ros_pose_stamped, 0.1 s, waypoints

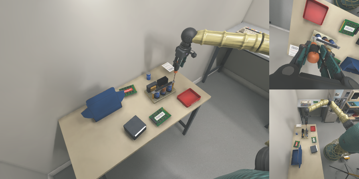R 714 -505 299, 12 2 -99, 5 100 3, 31. Base. Camera 290 169 970, 53 -35 -77, -63 -77 -9
pose: {position: {x: 0.7140, y: -0.5049, z: 0.2989}, orientation: {x: 0.028, y: 0.998, z: 0.013, w: 0.058}}
gripper: {position: 0.0312}
base: {forward: 0.0000, left: 0.0000, turn_left: 0.000}

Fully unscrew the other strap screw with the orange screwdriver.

pose: {position: {x: 0.7134, y: -0.5057, z: 0.3092}, orientation: {x: 0.029, y: 0.998, z: 0.007, w: 0.056}}
gripper: {position: 0.0228}
base: {forward: -0.0002, left: 0.0000, turn_left: 0.000}
